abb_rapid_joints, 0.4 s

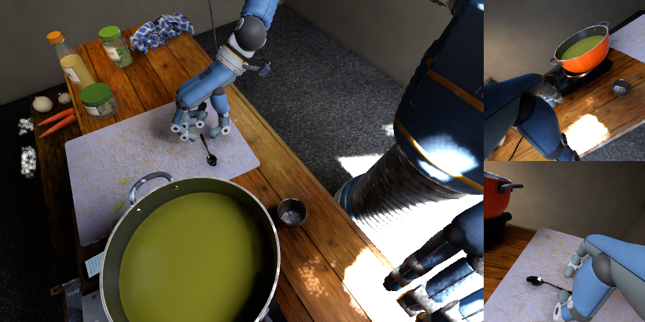R joints 121 50 45 100 -123 -36 91, 831 -354 28, 22 22 -95, 95 -26 16, 19, tips 29 43 176, 31 106 179, 11 70 120, -19 65 107. L joints 152 35 39 117 -85 -50 71, 644 213 189, 0 0 -100, -100 0 0, 154, tips 27 17 196, 37 -167 198, 7 -168 200, -22 -169 194. Torso joints 283. Camera 958 172 649, -24 -52 -82, -87 50 -6
T_ROB_R: MoveAbsJ [121.2,49.8,44.7,99.6,-123.0,-36.2,91.1], vmax, fine, tool0;
T_ROB_R: g_MoveTo 18.8;
T_ROB_R: Set_thumb [28.8,43.1,175.7];
T_ROB_R: Set_index [31.3,105.9,178.8];
T_ROB_R: Set_middle [11.1,69.5,119.8];
T_ROB_R: Set_ring [-18.6,64.8,106.6];
T_ROB_L: MoveAbsJ [152.2,35.0,39.1,116.7,-85.4,-49.6,70.7], vmax, fine, tool0;
T_ROB_L: g_MoveTo 153.6;
T_ROB_L: Set_thumb [26.5,17.3,196.4];
T_ROB_L: Set_index [37.1,-167.1,198.5];
T_ROB_L: Set_middle [7.1,-167.7,199.6];
T_ROB_L: Set_ring [-22.0,-168.6,193.7];
Set_torso [283.1];

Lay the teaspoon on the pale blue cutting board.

T_ROB_R: MoveAbsJ [130.9,52.5,44.4,104.3,-113.4,-41.4,83.7], vmax, fine, tool0;
T_ROB_R: g_MoveTo 18.6;
T_ROB_R: Set_thumb [29.7,43.7,175.9];
T_ROB_R: Set_index [31.3,106.0,178.7];
T_ROB_R: Set_middle [11.1,69.6,119.1];
T_ROB_R: Set_ring [-18.6,64.8,106.0];
T_ROB_L: MoveAbsJ [152.3,35.0,39.0,116.7,-85.5,-49.6,70.7], vmax, fine, tool0;
